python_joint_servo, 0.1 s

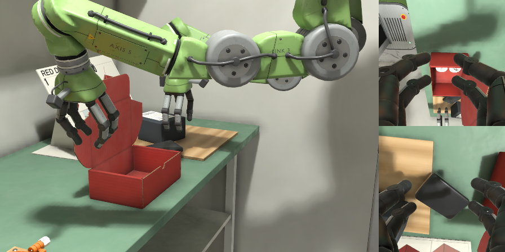R joints -10 -10 55 68 114 150 31, 490 -155 124, 0 -6 -100, -10 99 -6, 79, tips 18 -48 146, 18 47 146, -18 47 147, -18 -47 147. L joints 28 -12 85 37 124 164 -95, 470 309 210, 0 -31 -95, 100 0 0, 30, tips 18 23 146, 18 -23 147, -18 -23 147, -18 23 147. Torso joints 763. Base. Camera -68 1089 489, 37 -89 -27, -92 -39 1
right.servo_j([-0.173, -0.171, 0.953, 1.193, 1.988, 2.610, 0.540])
right.gripper.move(0.079)
right.move_thumb(0.018, -0.048, 0.146)
right.move_index(0.018, 0.047, 0.146)
right.move_middle(-0.018, 0.047, 0.147)
right.move_ring(-0.018, -0.047, 0.147)
left.servo_j([0.485, -0.204, 1.483, 0.654, 2.168, 2.869, -1.650])
left.gripper.move(0.030)
left.move_thumb(0.018, 0.023, 0.146)
left.move_index(0.018, -0.023, 0.147)
left.move_middle(-0.018, -0.023, 0.147)
left.move_ring(-0.018, 0.023, 0.147)
torso.move(0.763)
base.move(0.000, 0.000, 0.000)

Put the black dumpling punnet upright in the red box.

right.servo_j([-0.149, -0.119, 0.913, 1.156, 2.081, 2.524, 0.387])
right.gripper.move(0.104)
right.move_thumb(0.018, -0.061, 0.147)
right.move_index(0.018, 0.061, 0.146)
right.move_middle(-0.018, 0.060, 0.147)
right.move_ring(-0.018, -0.060, 0.146)
left.servo_j([0.485, -0.203, 1.482, 0.654, 2.169, 2.869, -1.650])
left.move_thumb(0.018, 0.023, 0.147)
